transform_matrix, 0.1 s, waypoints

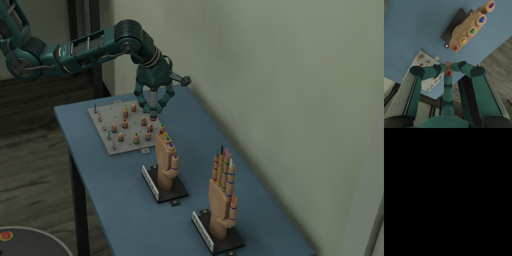R 501 115 201, 0 0 -100, -68 -73 0, 10, tips 0 -12 150, 13 7 151, -12 7 150. Base. Camera 905 -1133 1088, -19 79 -58, 96 27 5
matrix: 0.730 -0.683 -0.003 0.501 -0.683 -0.730 0.002 0.115 -0.003 0.001 -1.000 0.201; gripper: 0.010; thumb: 0.000 -0.012 0.150; index: 0.013 0.007 0.151; middle: -0.012 0.007 0.150
base: 0.000 0.000 0.000

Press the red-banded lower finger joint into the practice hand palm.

matrix: 0.670 -0.742 0.001 0.517 -0.742 -0.670 -0.005 0.099 0.005 0.003 -1.000 0.203; gripper: 0.048; thumb: 0.000 0.024 0.120; index: -0.032 -0.019 0.100; middle: 0.032 -0.018 0.101
